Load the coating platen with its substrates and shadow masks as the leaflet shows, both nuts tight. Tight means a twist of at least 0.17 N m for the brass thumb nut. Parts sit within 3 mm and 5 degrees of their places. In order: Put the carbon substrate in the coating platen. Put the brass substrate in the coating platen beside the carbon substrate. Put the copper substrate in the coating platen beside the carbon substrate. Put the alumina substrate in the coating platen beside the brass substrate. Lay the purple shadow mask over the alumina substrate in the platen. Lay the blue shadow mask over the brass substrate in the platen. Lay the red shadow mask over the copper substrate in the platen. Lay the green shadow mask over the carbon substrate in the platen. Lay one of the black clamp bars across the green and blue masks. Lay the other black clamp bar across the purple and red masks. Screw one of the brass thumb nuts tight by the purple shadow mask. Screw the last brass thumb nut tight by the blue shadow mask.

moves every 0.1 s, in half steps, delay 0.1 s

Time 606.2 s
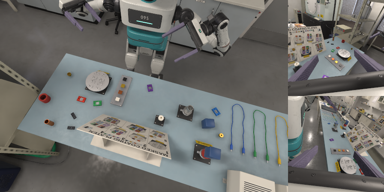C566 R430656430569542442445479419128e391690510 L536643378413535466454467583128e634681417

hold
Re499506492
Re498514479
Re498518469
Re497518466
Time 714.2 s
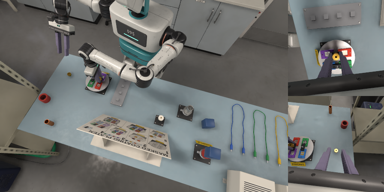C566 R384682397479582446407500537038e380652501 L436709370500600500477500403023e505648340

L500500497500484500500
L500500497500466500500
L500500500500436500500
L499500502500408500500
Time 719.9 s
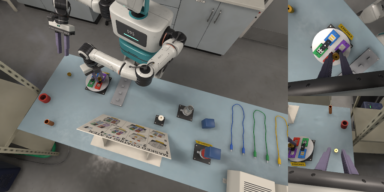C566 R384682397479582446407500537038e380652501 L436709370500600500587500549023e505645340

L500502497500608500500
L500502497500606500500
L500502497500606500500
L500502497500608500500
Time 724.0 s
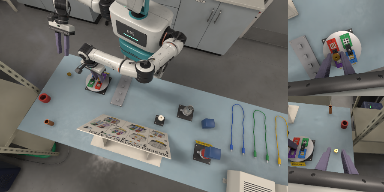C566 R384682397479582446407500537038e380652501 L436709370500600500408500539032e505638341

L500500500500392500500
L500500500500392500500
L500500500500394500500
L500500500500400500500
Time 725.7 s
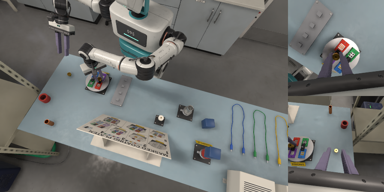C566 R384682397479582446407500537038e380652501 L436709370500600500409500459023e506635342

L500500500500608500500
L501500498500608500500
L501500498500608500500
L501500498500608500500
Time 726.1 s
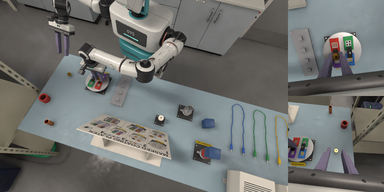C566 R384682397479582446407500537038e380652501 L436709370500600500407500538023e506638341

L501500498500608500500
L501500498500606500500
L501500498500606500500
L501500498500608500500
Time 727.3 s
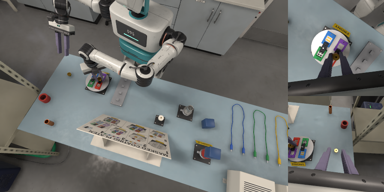C566 R384682397479582446407500537038e380652501 L436710370500600500595500530023e505646340

L500500497500606500500
L500500497500606500500
L500500497499608502500
L500500497499608502500
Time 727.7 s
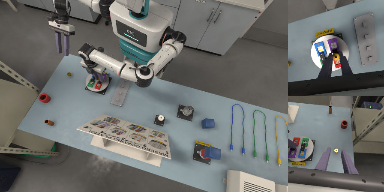C566 R384682397479582446407500537038e380652501 L436710370500600501587500451023e505647340

L500500497500608500500
L500500497500608500500
L500500497499606502500
L500500497499600502500
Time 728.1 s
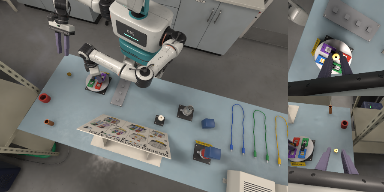C566 R384682397479582446407500537038e380652501 L436710370500600501524500403023e505648340

L500500497500562500500
L500500497500522500500
hold
hold
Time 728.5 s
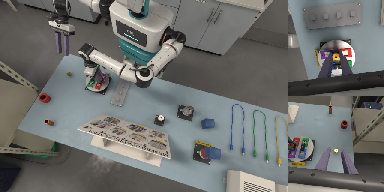C566 R384682397479582446407500537038e380652501 L436710370500600500476500403023e505649340

L500500497500498500510
L500500497500494500509
L500500497500484500500
L500500500500468500500
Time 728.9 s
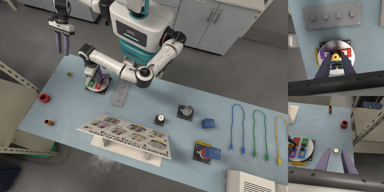C566 R384682397479582446407500537038e380652501 L436710370500600500478500402033e505649340

L499500502500436500500
L499500502500408500500
L499500502500396500500
L502500501500392500500
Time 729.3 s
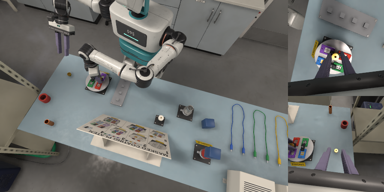C566 R384682397479582446407500537038e380652501 L436710370500600500532500405032e505648340

L500500500500392500500
L500500500500392500500
L500500500500392500500
L500500500500392500500
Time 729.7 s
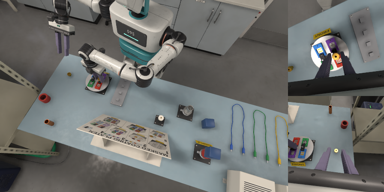C566 R384682397479582446407500537038e380652501 L436710370500600500591500459032e505647340

L500500500500394500500
L500500500500394500500
L500500500500392500500
L500500500500392500500
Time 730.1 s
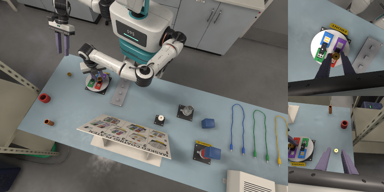C566 R384682397479582446407500537038e380652501 L436710370500600500593500538032e505646340

L500500500499392502500e503488500
L500500500499392502500
L500500500500394500500
L500500500502394501500
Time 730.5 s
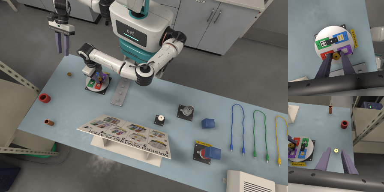C566 R384682397479582446407500537038e380652501 L436710370500600500535500594032e505644340

L500500500500392500500
L500500500500392500500
L500500500500392500500
L500500500500392500500
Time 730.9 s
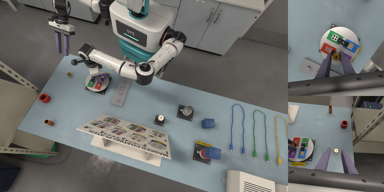C566 R384682397479582446407500537038e380652501 L436710370500600500456500590032e505642341

L500500500500392500500e503482502
L500500500500394500500
L500500500500394500500
L500500500500392500500
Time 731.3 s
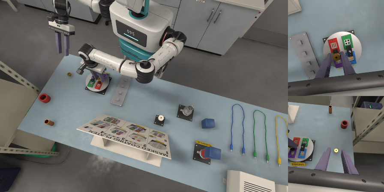C566 R384682397479582446407500537038e380652501 L436710370500600500405500530032e506639341

L502500501500392500500
L500500500500392500500
L500500500500392500500
L500500500500400500500
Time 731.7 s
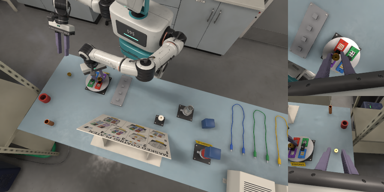C566 R384682397479582446407500537038e380652501 L436710370500600500413500450032e506636342

L500500500500438500500
hold
hold
hold
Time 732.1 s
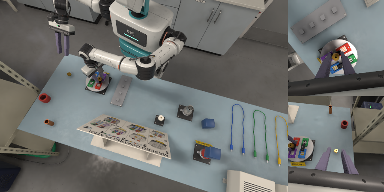C566 R384682397479582446407500537038e380652501 L436710370500600500438500422032e506634342

L500500500500502500482
L500500500500504500500
L500500500500514500500
L500500500500532500500
L500500500500564500500
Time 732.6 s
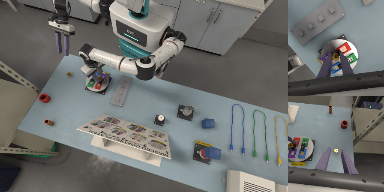C566 R384682397479582446407500537038e380652501 L436710370500600500431500427024e506634342

L498500499500592500500
L498500499500604500500
L500500500500606500500
L500500500500608500500
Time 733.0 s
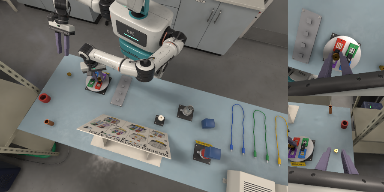C566 R384682397479582446407500537038e380652501 L436710370500600500401500487023e506637342

L500500500500608500500
L500500500500608500500
L501500498500608500500
L501500498500608500500
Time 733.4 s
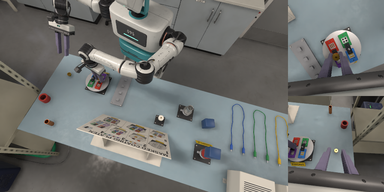C566 R384682397479582446407500537038e380652501 L436710370500600500423500564023e505640341

L501500498500606500500
L501500498500606500500
L501500498500608500500
L501500498500608500500
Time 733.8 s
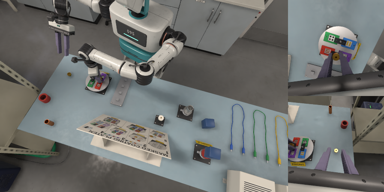C566 R384682397479582446407500537038e380652501 L436710370500600500494500600023e505642341

L501500498500608500500
L502500497500608500500
L502500497500608500500
L502500497500606500500
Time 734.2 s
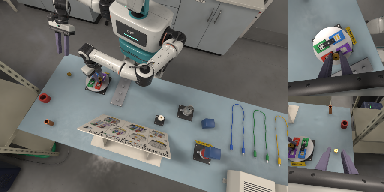C566 R384682397479582446407500537038e380652501 L436710370500600500569500573023e505645340

L501500496500606500500
L501500496498608499500
L501500496498608499500
L501500496500606500500
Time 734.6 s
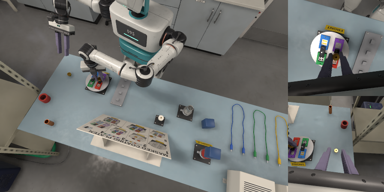C566 R384682397479582446407500537038e380652501 L436710370500600500600500500023e505646340

L501500496500606500500
L501500496499608502500
L500500497499608502500
L498500496499608502500
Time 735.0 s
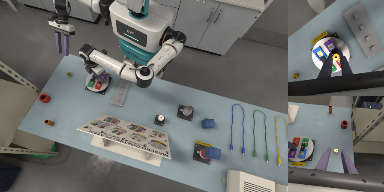C566 R384682397479582446407500537038e380652501 L436710370500600501568500427023e505648340

L498500496500608500500
L498500496500606500500
L500500497499600502500
L500500497499562502500
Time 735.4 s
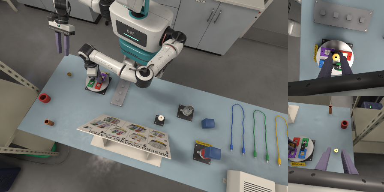C566 R384682397479582446407500537038e380652501 L436710370501600500494500400023e505649340

hold
hold
L498500499500500500500
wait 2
L498500499500498500510
L498500499500494500509
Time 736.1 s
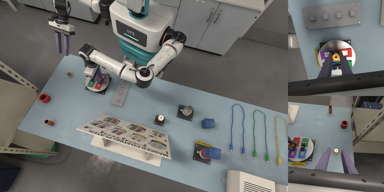C566 R384682397479582446407500537038e380652501 L436710370500600500476500403023e505649340

L498500499499484502500
L498500499499468502500
L500500500500436500500
L500500500501408498500
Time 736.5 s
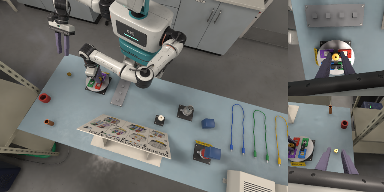C566 R384682397479582446407500537038e380652501 L436710370500600500488500401032e505649340

L500500500500396500500
L500500500500392500500
L500500500500392500500
L500500500500392500500
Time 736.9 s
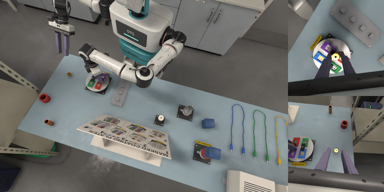C566 R384682397479582446407500537038e380652501 L436710370500600500559500419032e505648340

L500500500500394500500
L500500500500394500500
L500500500500392500500
L500500500500392500500
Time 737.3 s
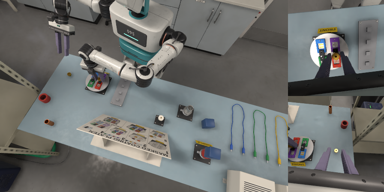C566 R384682397479582446407500537038e380652501 L436710370500600500599500488032e505647340

L500500500500392500500
L499500502500392500500
L499500502499394502500
L500500500499394502500e506484499
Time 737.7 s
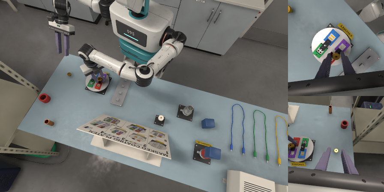C566 R384682397479582446407500537038e380652501 L436710370501600500577500564032e505646340

L501500498500392500500
L500500500502392501500
L500500500500392500500
L502500501500392500500
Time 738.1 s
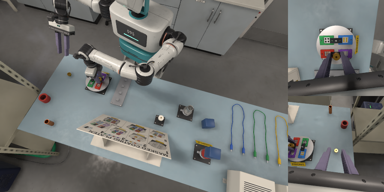C566 R384682397479582447407500537038e380652501 L436710370500600500506500600032e505643340

L500500500500394500500
L500500500500394500500
L500500500500392500500
L500500500500392500500
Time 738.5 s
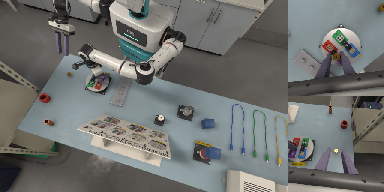C566 R384682397479582446407500537038e380652501 L436710370500600500431500573032e505641341

L500500500500392500500
L500500500500394500500
L500500500500394500500
L500500500500392500500
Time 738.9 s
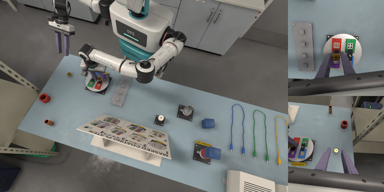C566 R384682397479582446407500537038e380652501 L436710370500600500400500500032e506638341

L500500500500392500500
L500500500500400500500
L500500500500438500500
hold
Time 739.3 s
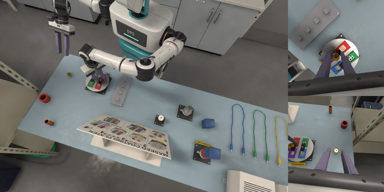C566 R384682397479582446407500537038e380652501 L436710370500600500430500428032e506635342

hold
hold
L500500500500500500468
L500500500500504500500
L500500500500516500500
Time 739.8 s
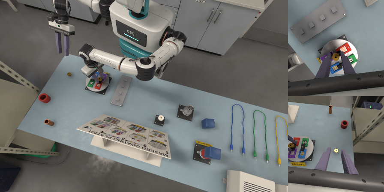C566 R384682397479582446407500537038e380652501 L436710370500600500437500422032e506635342

L500500500500530500500
L498500499500554500500
L498498499500578500500
L498498499500588500500
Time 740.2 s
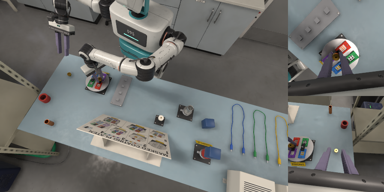C566 R384682397479582446407500537038e380652501 L436710370500600500420500440023e506636342

L498498499500590500500
L500498500500590500500
L500498500500590500500
L500498500500590500500
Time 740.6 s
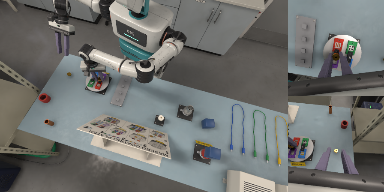C566 R384682397479582446407500537038e380652501 L436710370500600500400500503023e505639341

L501496498500590500500
L501496498500590500500
L501496498500588500500
L501496498500584500500
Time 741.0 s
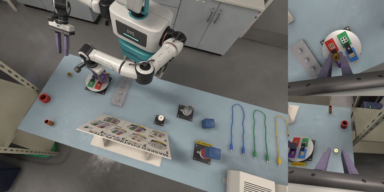C566 R384682397479582446407500537038e380652501 L436710370500600500425500566023e505641341

L501496498500582500500
L501494498500580500500
L501494498500578500500
L501494498500580500500
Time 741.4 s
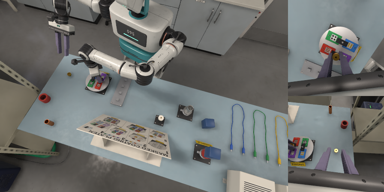C566 R384682397479582446407500537038e380652501 L436710370500600500477500597023e505643340

L501496498500582500500
L501496498499582502500
L501496498499580502500
L500496497498580499500
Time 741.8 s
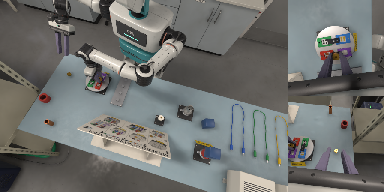C566 R384682397479582446407500537038e380652501 L436710370500600500536500593024e505644340

L500498497498576499500
L500498497500548500500
hold
hold
